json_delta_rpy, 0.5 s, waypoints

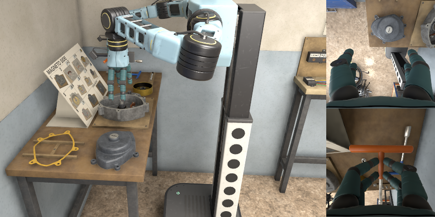R 537 -436 982, -1 1 -100, -8 -100 -1, 6, tips 19 -10 130, 19 13 131, -19 12 131, -19 -11 130. L 344 317 1134, 0 0 -100, 0 -100 0, 112, tips 19 66 131, 19 -66 131, -19 -66 131, -19 66 131. Base. Camera 157 1164 1520, 5 -88 -47, -100 -6 0

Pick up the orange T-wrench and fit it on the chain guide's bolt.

{"right": {"position": {"x": -7.9, "y": 0.0, "z": 113.8}, "grip": 0.00, "thumb": {"thumb_x": 0.0, "thumb_y": 15.1, "thumb_z": -7.4}, "index": {"index_x": 0.0, "index_y": -26.0, "index_z": -14.0}, "middle": {"middle_x": 0.0, "middle_y": -25.8, "middle_z": -14.4}, "ring": {"ring_x": 0.0, "ring_y": 21.5, "ring_z": -11.5}}, "left": {"position": {"x": 0.1, "y": 0.1, "z": 100.3}}}
